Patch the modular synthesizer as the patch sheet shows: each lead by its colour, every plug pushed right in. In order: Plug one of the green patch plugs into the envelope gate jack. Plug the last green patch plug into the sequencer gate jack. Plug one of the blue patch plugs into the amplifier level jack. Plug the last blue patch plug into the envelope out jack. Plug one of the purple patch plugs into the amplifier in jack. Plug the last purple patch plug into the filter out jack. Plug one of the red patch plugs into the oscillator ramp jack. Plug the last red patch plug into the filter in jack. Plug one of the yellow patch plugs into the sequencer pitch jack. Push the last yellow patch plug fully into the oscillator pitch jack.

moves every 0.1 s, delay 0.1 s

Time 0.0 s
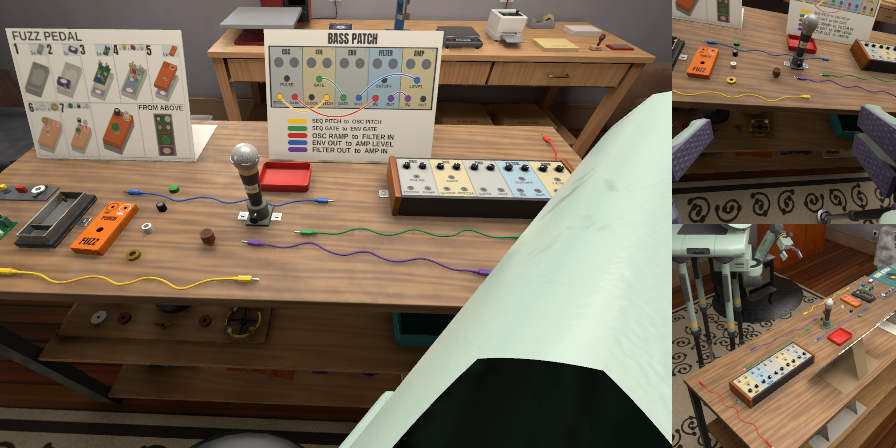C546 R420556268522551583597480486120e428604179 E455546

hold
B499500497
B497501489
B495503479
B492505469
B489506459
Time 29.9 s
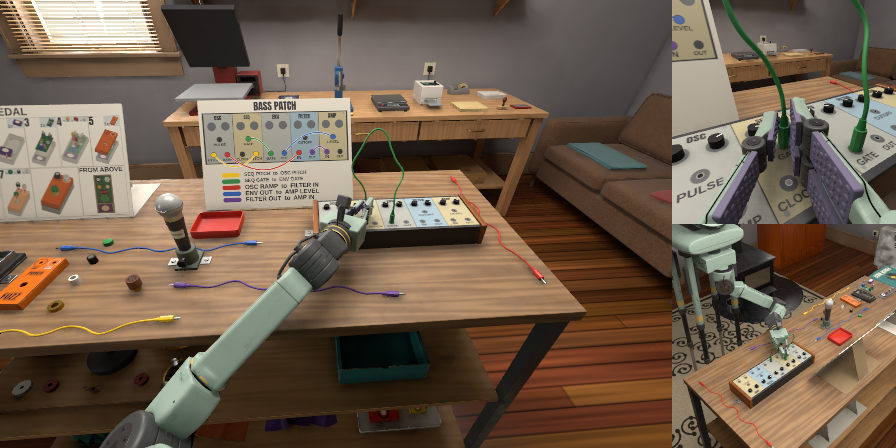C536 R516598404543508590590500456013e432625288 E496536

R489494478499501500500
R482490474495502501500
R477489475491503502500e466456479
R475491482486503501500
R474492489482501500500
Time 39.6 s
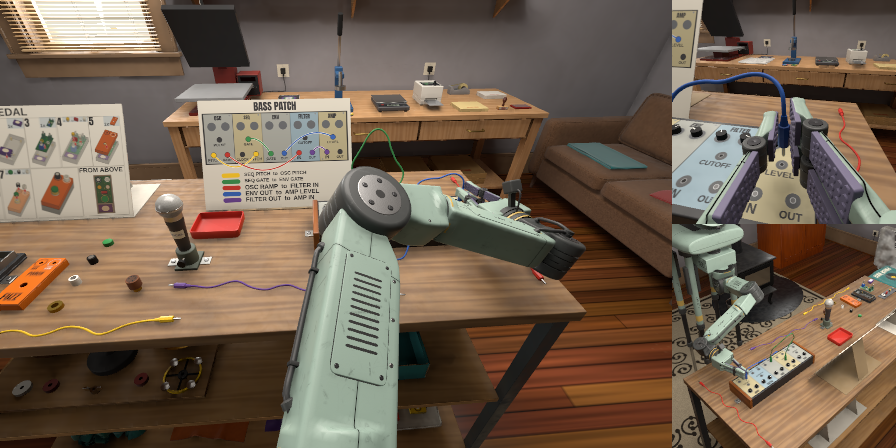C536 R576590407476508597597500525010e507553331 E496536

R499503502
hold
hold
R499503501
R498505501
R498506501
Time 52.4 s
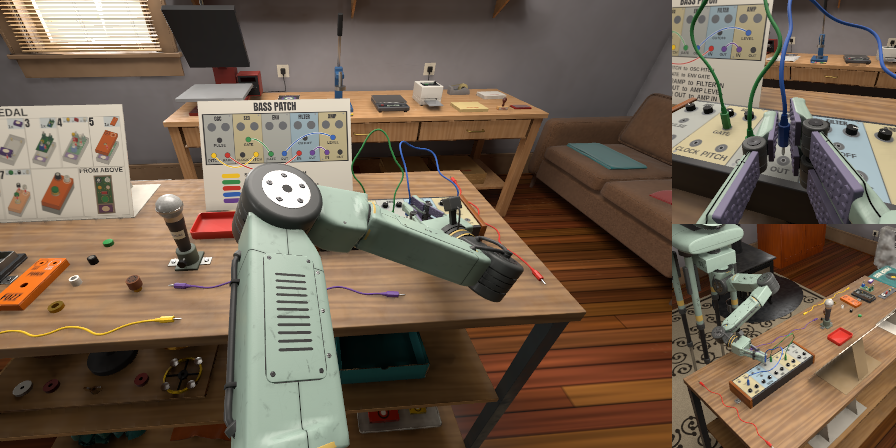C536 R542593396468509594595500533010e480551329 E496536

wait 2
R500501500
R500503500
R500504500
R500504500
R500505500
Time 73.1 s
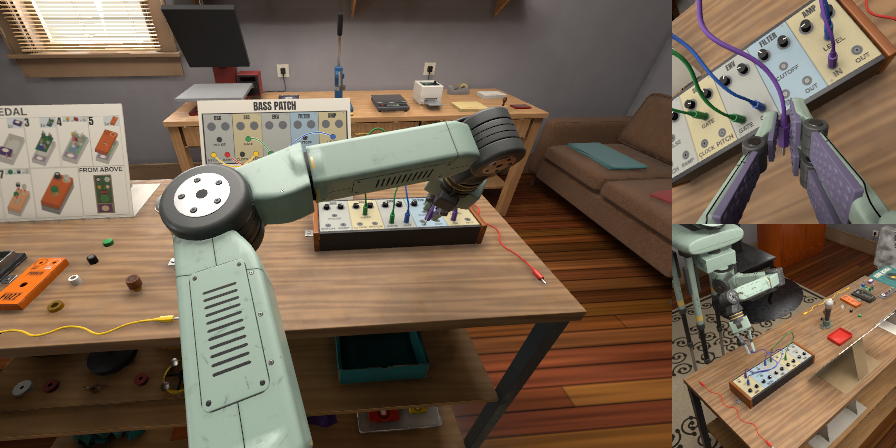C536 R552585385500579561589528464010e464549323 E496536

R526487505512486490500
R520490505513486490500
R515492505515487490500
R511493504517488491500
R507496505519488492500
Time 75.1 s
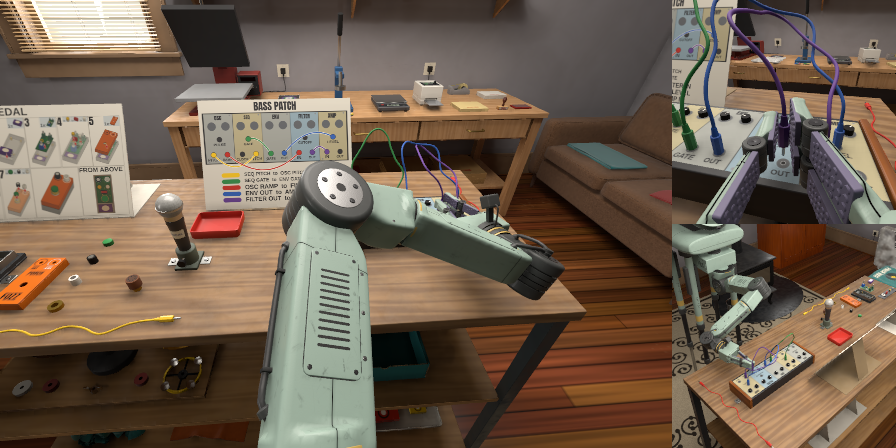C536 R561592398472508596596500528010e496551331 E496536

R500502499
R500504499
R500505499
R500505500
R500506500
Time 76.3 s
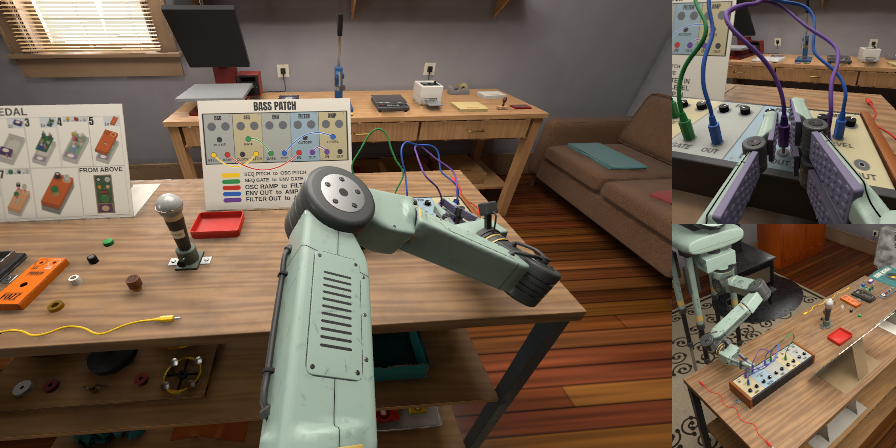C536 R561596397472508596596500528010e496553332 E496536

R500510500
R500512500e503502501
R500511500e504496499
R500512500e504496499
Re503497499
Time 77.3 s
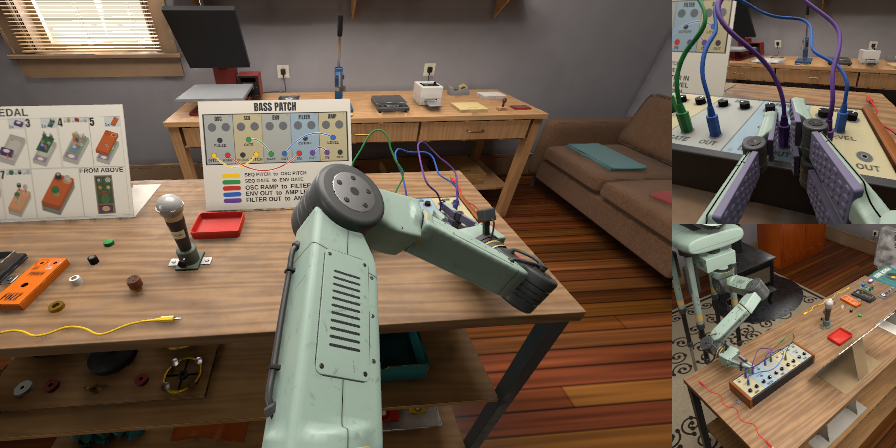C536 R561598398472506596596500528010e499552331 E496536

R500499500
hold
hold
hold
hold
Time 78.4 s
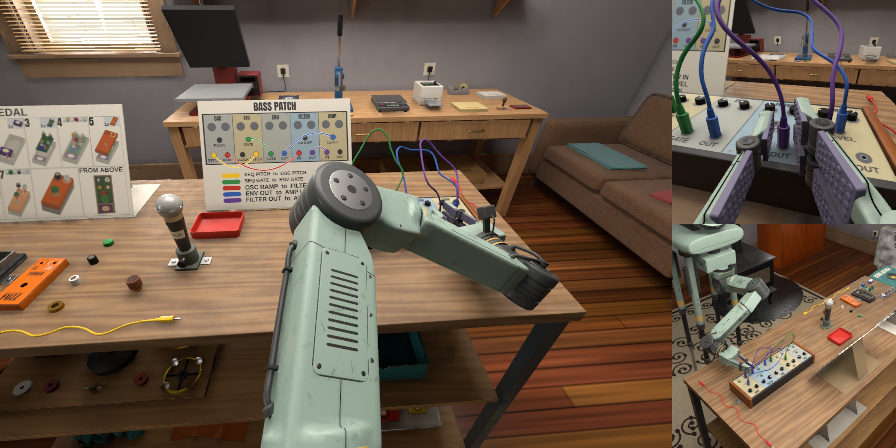C536 R561598397472508596596500528022e498552331 E496536

hold
R500499498
R503497488
R507494478498500499500
R511493476491503498500e498487495
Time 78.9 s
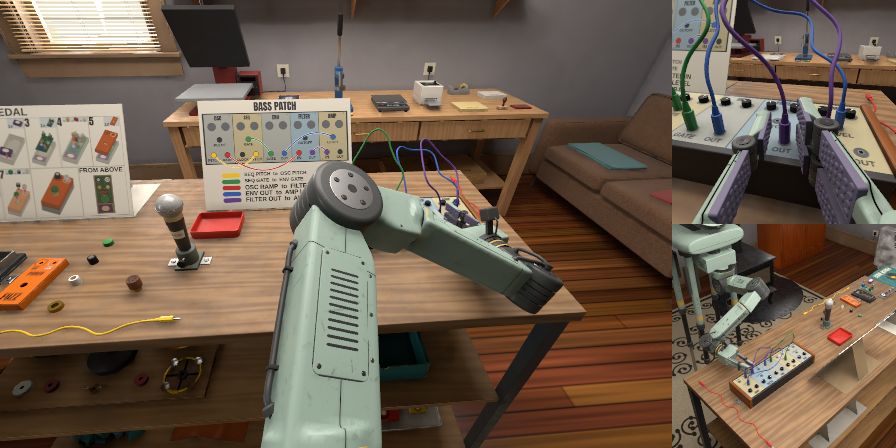C536 R562597394472509596596500528023e498551331 E496536

R513493479483505498500
R513496486478506499500
R513498493476506499500
R515498496476506500500e487506502
R517497497476506502500e495513505
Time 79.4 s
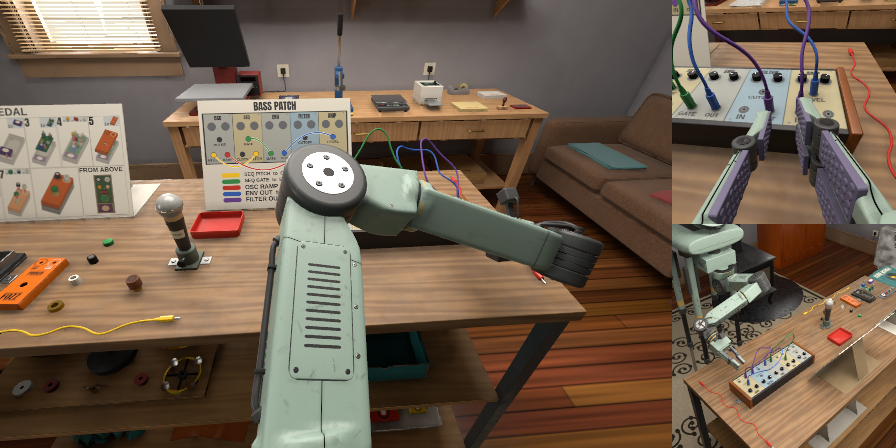C536 R569594386482542589598506517023e494545329 E496536

R518498498476505503500
R522498497476504502500
R526497495478503501500
R529497494478501500500
R530498493479498498500
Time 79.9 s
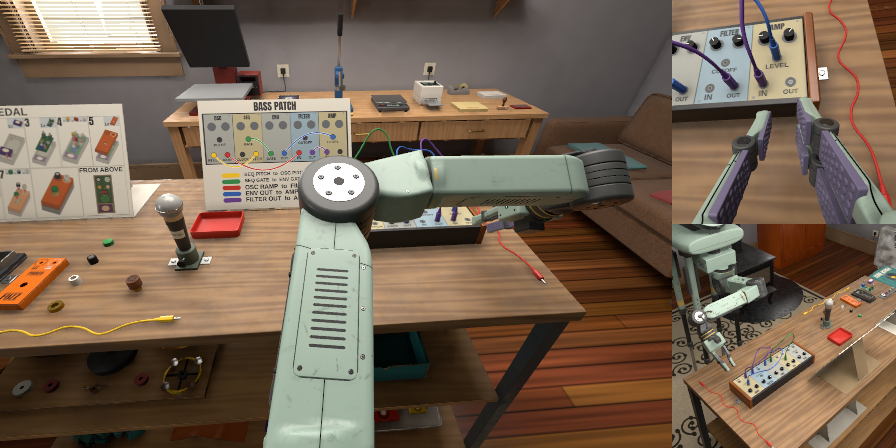C536 R581593383486576563599515505023e499549330 E496536

R531498492480497496500e537502496
R530499490481496494500
R529499489481494492500
R527502488480494492500
R524504487480496492500
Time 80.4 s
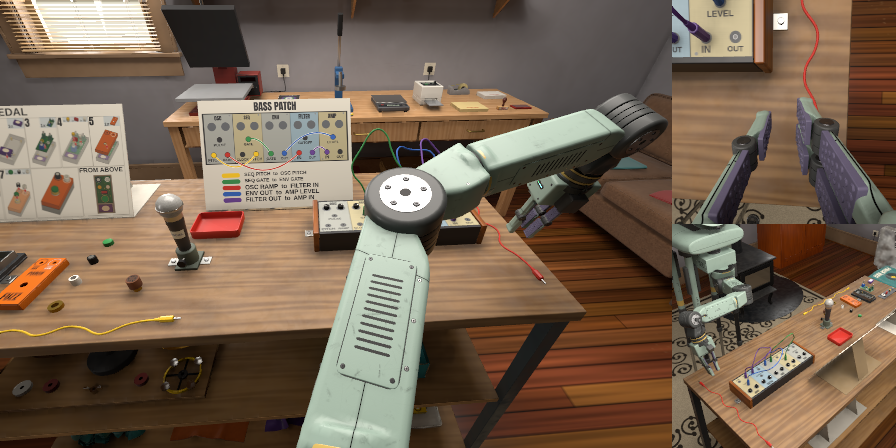C536 R599593377492597523599506509023e523553327 E496536

R520506487480497493500
R517508489480498494500
R513514491485500496500
R507520494491501498500
R503520497496501499500
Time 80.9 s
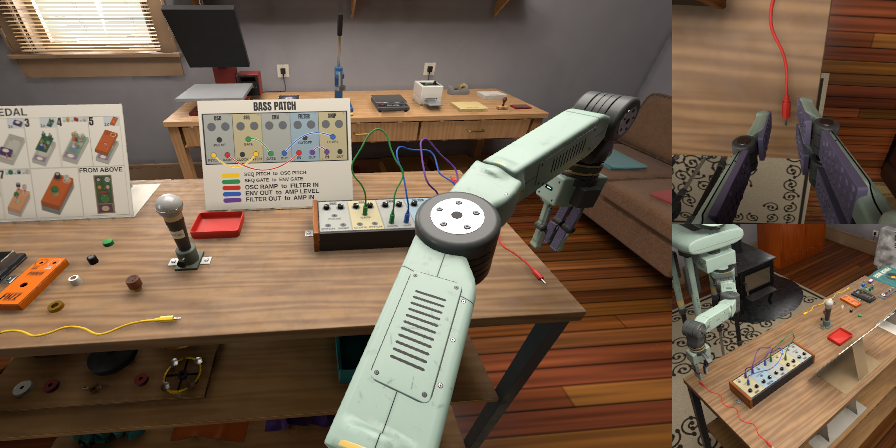C536 R607598372500600494599500511023e536558324 E496536

R501516500
R500508500
hold
hold
R500510500500499500500
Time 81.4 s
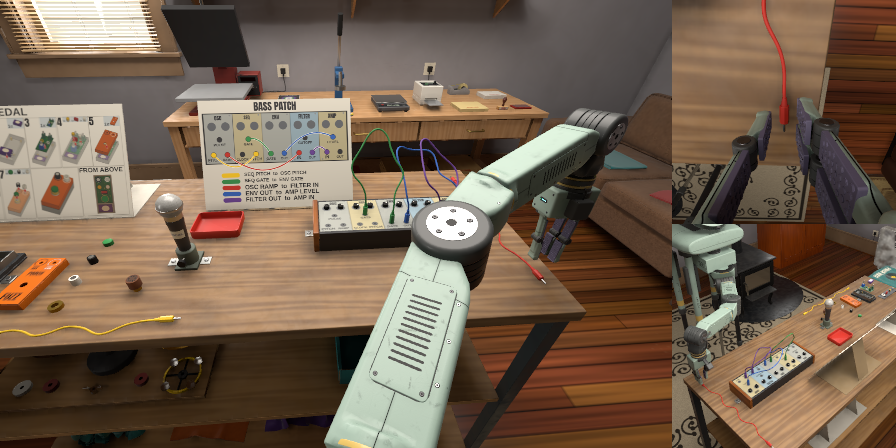C536 R608603371501600491599500510023e535562325 E496536

R500519500
R500521501
R500518500
R500513500
R500509500500500500496
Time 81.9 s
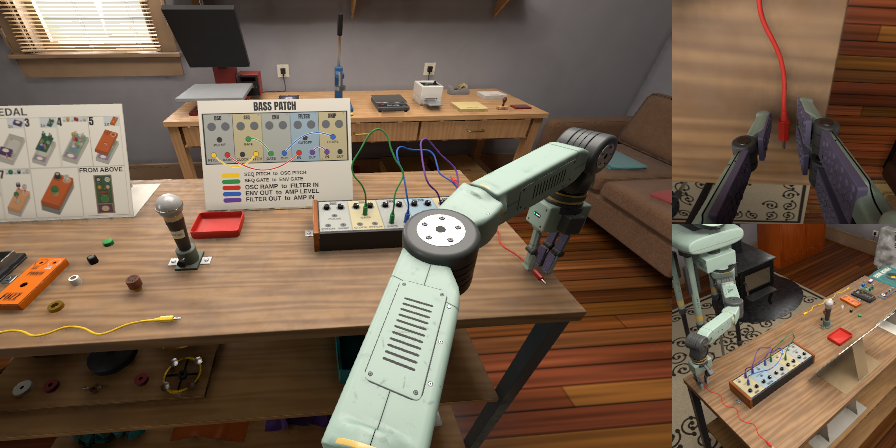C536 R608612371501600491599500511023e533566327 E496536

R500506500
R500503500500500500478
hold
hold
hold
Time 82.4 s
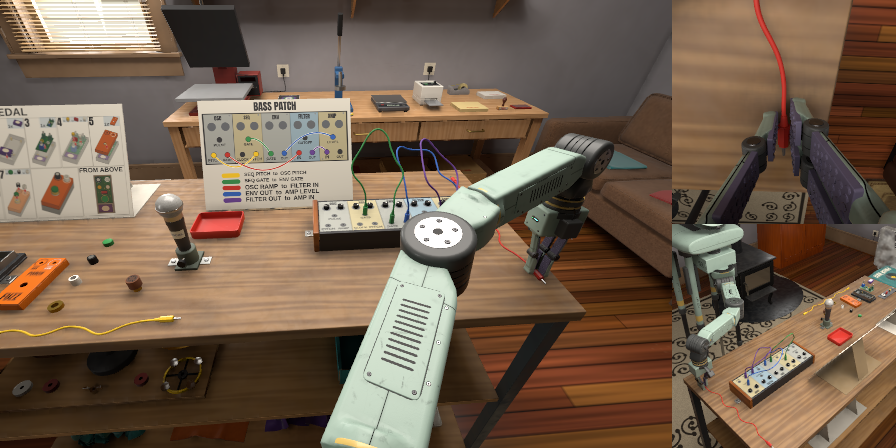C536 R608614371501600492599500511011e533568327 E496536

hold
hold
hold
hold
R500487500
R501472497500501499500
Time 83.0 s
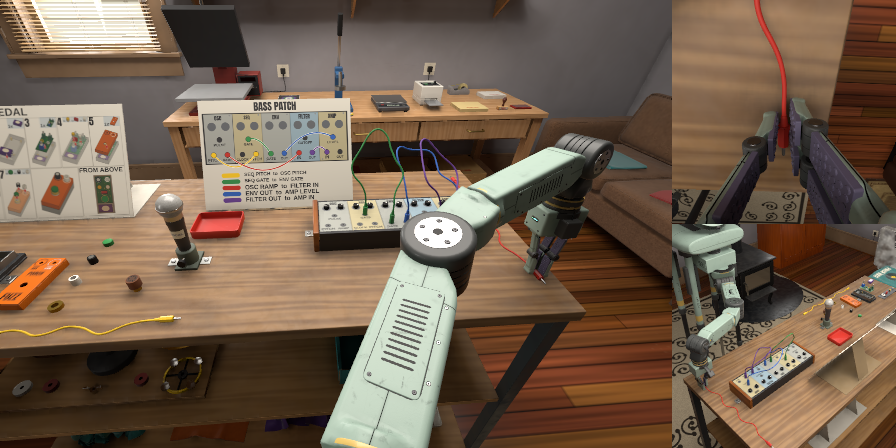C536 R608614371501600491599500511010e533568327 E496536

R502461487503506499500
R502459477507510500500
R502463471509513499500
R502469468509514498500
R501474466508515497500
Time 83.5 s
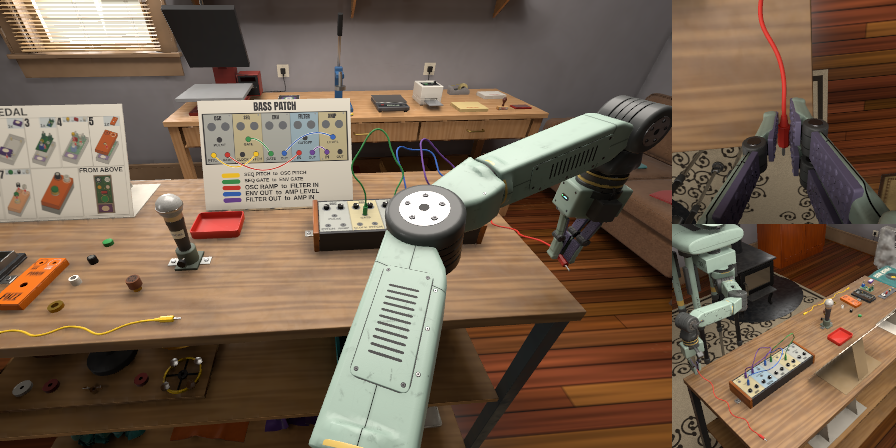C536 R608594361502600503600498495010e527558328 E496536

R501475464508516496500e479490503
R500475462508517494500
R499476462507516494500
R497476460507516493500
R496475458506516492500
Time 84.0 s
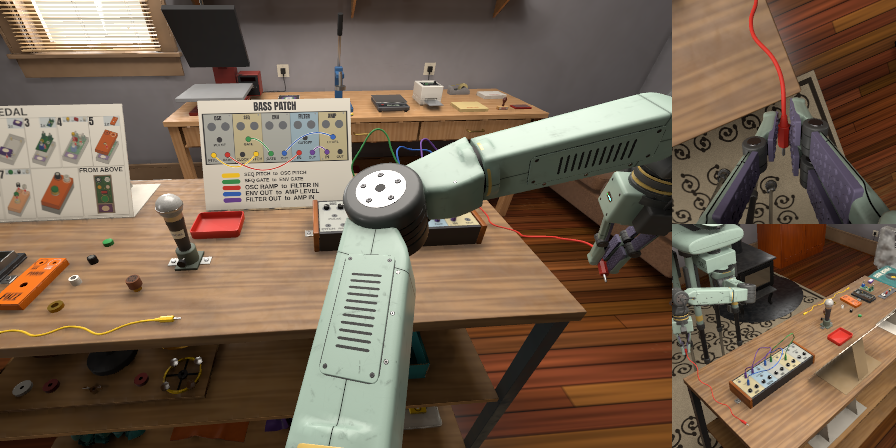C536 R608581340515597517593492464010e515551329 E496536

R493475458505515492500
R490475458504514491500e480499502
R485476459504514491500
R480477461503514490500
R473477465503513489500
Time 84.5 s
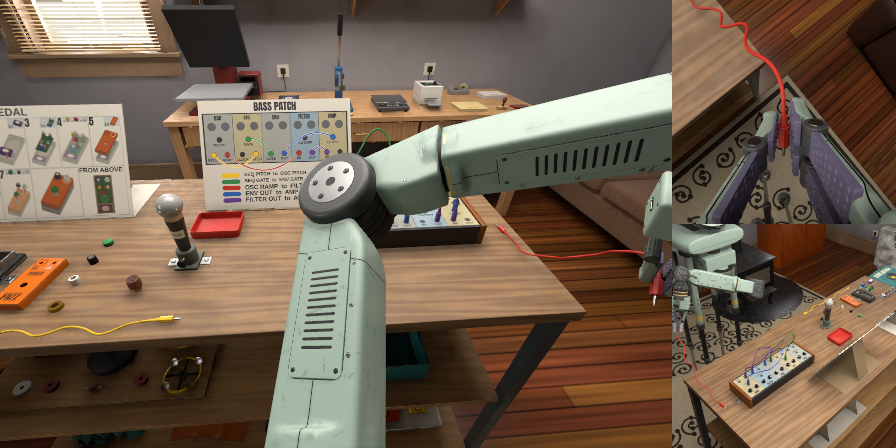C536 R602567317537591520577482439010e502548330 E496536

R465479471503511489500
R457484483503509489500e456522503
R451489496504507490500e451530501
R449494509505504491500e447534497
R449498518505501492500e449538493
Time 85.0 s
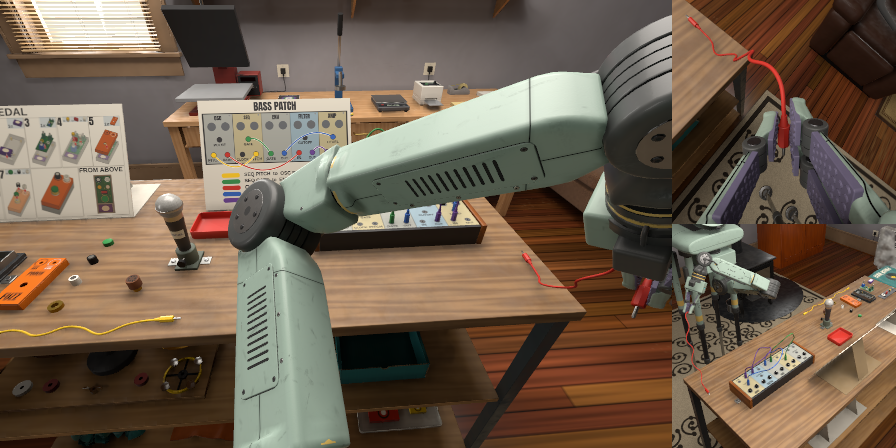C536 R580558307558579519560474425010e479557331 E496536

R449501526506499493500
R451505531507497494500
R455507534508495494500
R456508538509494494500
R459509539509493495500e470544477
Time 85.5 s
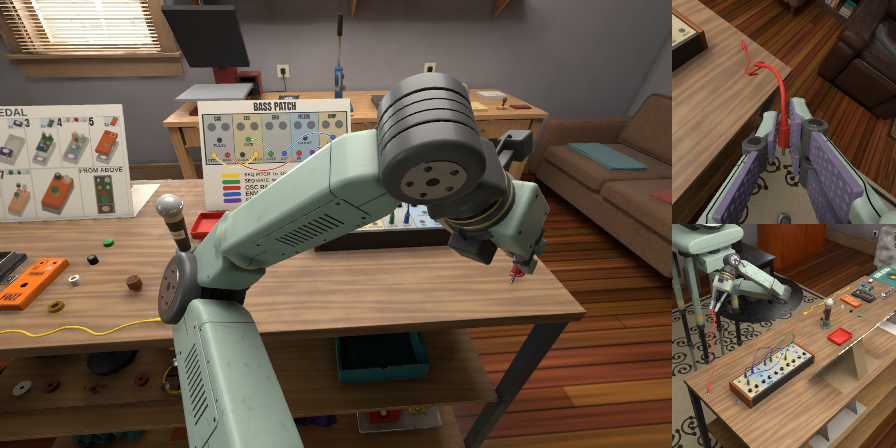C536 R553560323567567532560476424010e452580323 E496536

R461510540510492496500e475543476
R462511541511491496500e479543474
R464511540511490496500e484542474
R465512540512489496500
R466513541513488496500
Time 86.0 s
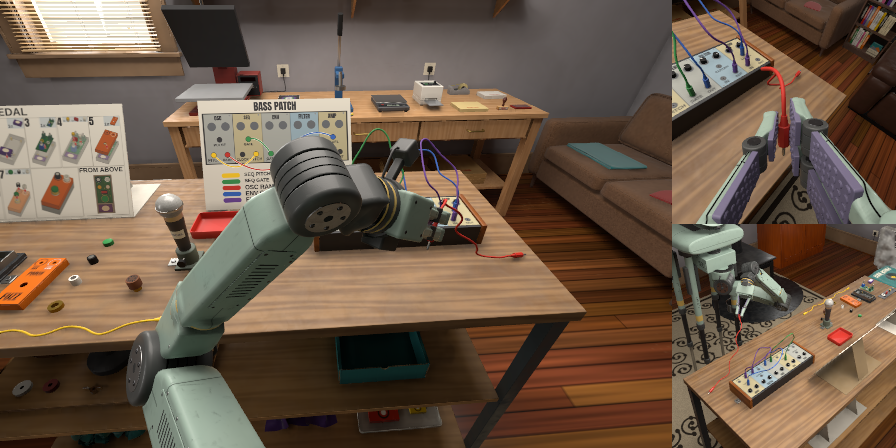C536 R533566345566552554570485430010e439604310 E496536

R468514540513488496500
R470513539512488497500
R472514539512487497500
R473515539513487497500
R474516539513488497500
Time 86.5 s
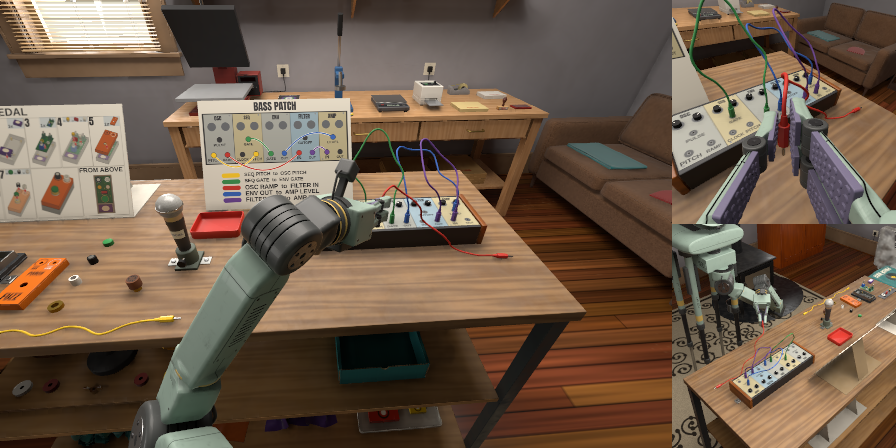C536 R516573367553533578583495445010e438626295 E496536

R475518540512488496500
R477521541511488496500
R479524541510489497500
R486525534507492498500
R493525526505494499500
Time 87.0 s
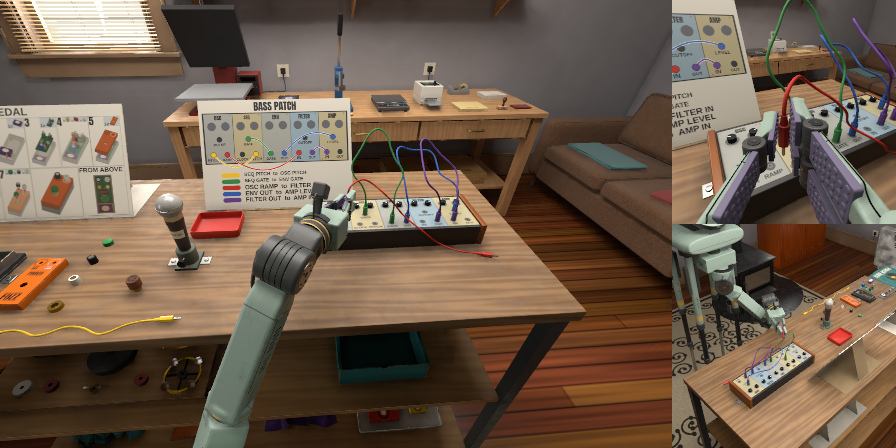C536 R503584388537513592593499463010e450646284 E496536

R498522515
R501518506
R500510501
hold
hold
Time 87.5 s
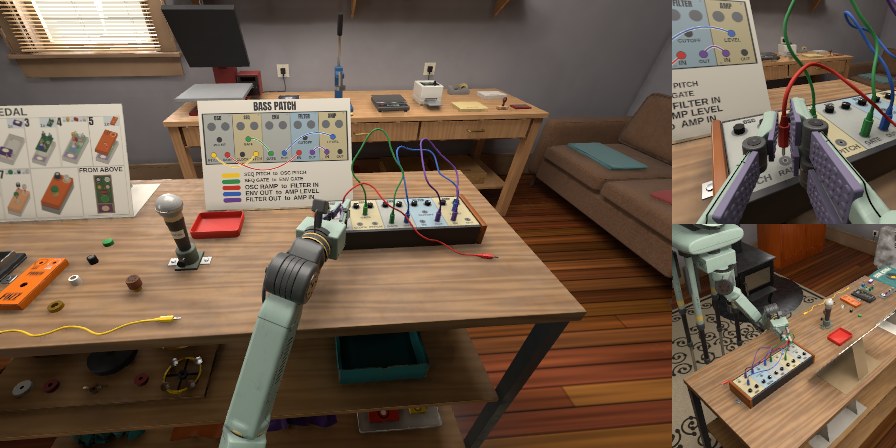C536 R502593394534509594594500466010e457653279 E496536

hold
R502501500
R502503499
R502503499
R501503500
R500504500
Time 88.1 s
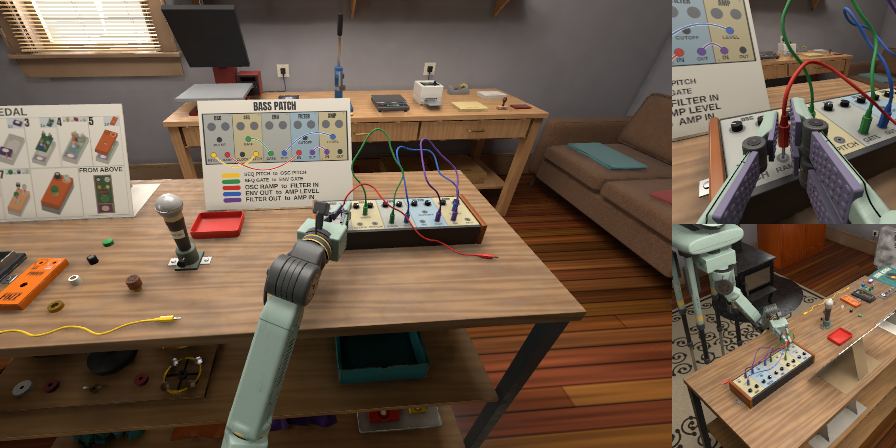C536 R503594393534509594594500466010e458654279 E496536

R500506500
R500504500
hold
hold
R500506500
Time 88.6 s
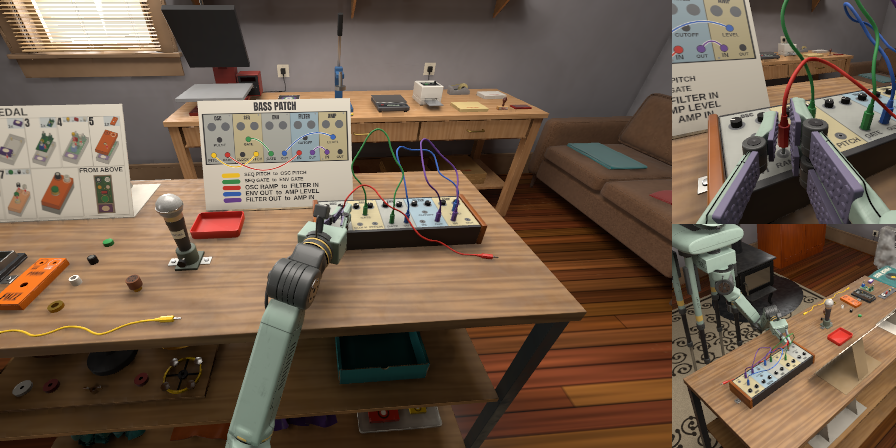C536 R503596394533509594594500466010e459655277 E496536

R500509500
R500511501
R501511501
R501511501
R500511501
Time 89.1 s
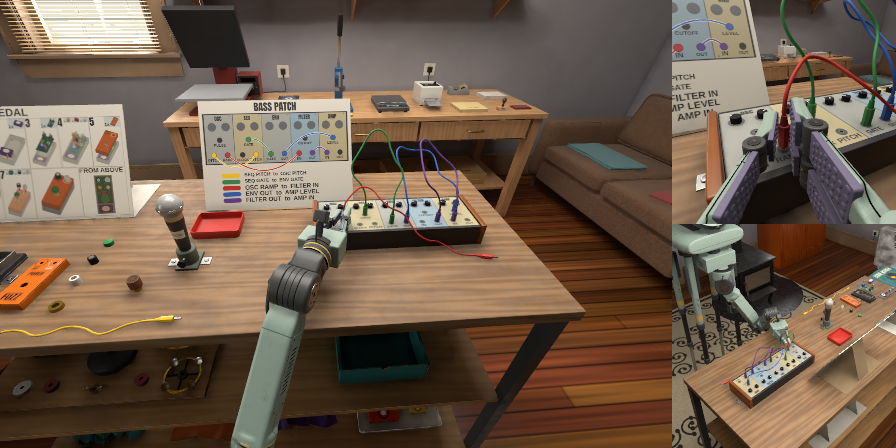C535 R502597394534507594594500466010e461657275 E496536

hold
hold
R501504501
R501501501
R501500501498500500500
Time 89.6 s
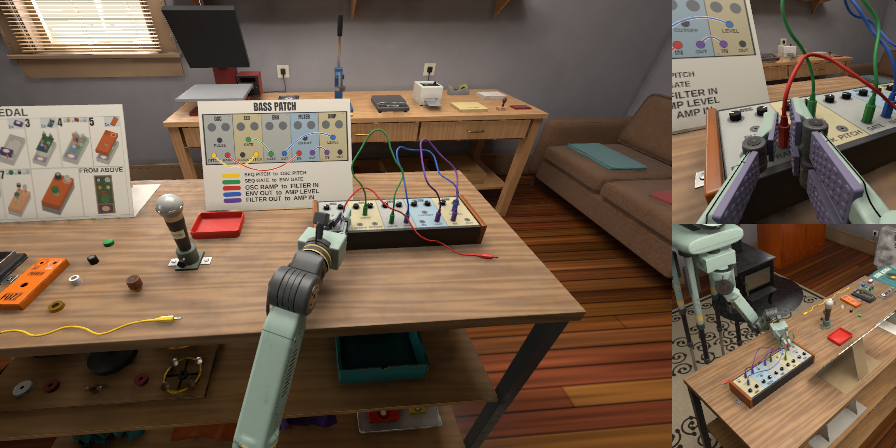C536 R502598394534508594594500466010e462657275 E496536

R500499501
hold
hold
R500499500501500500513
hold
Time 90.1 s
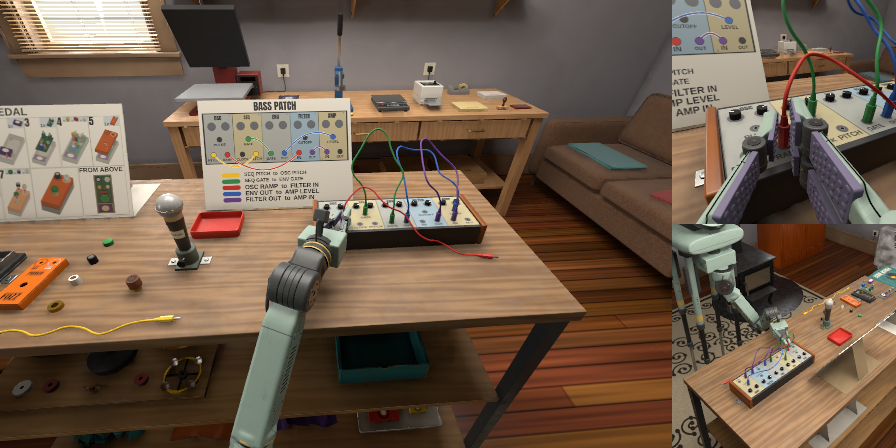C536 R502598394534510594594499466010e461656276 E496536

hold
hold
hold
hold
R498498494
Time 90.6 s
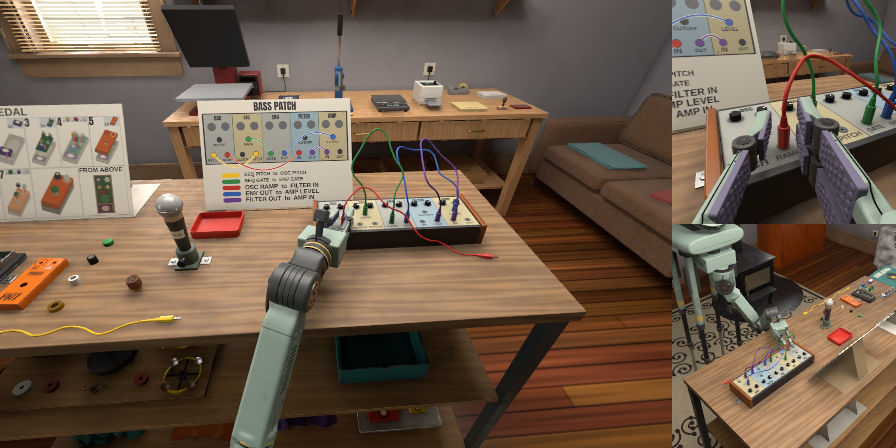C536 R502598394534509594594500466023e461656276 E496536

R494495482
R492492473497499501500e494500491
R494492469491497503500
R498495473486494504500
R501498481482492504500
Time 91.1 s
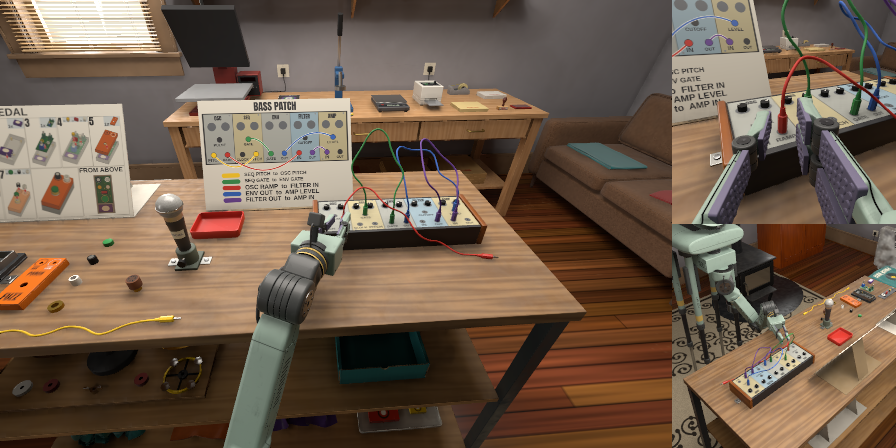C536 R500595383531515594595500468023e459656273 E496536

R505500487480491504500
R506500490480491504500
R508500492480490503500e482453547
R510501493480489502500e482444546
R511501493481488502500e485440542
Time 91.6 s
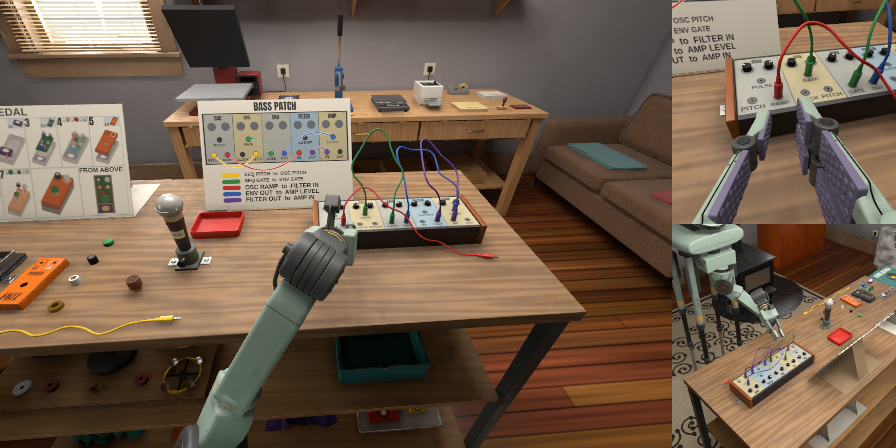C536 R502595376514548586599498485023e448638293 E496536

R512500494482488501500e493442538
R514500495483488500500e498446533
R515500496485489500500e497443526
R518500496485488500500e498435523
R520501497485486499500e505434521
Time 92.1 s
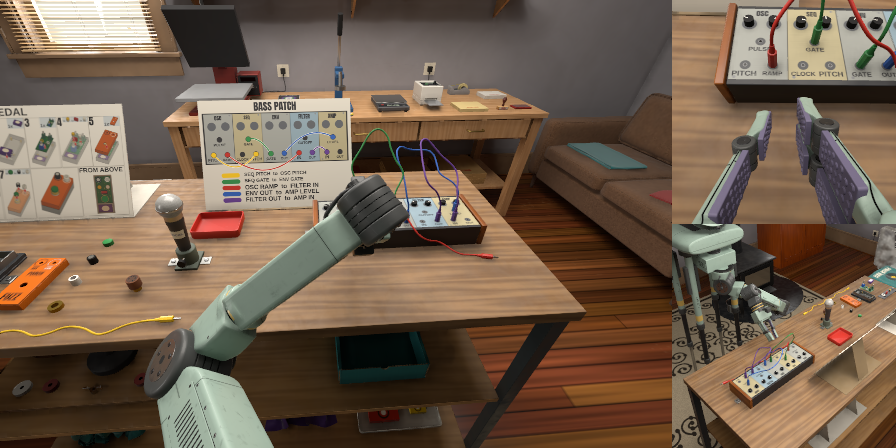C536 R510595372494575565599499511023e444599315 E496536

R525501498485485498500e516436521
R529500499486484498500
R533499500487482498500
R537499502488481498500e540453518
R538497503490481498500e543460515
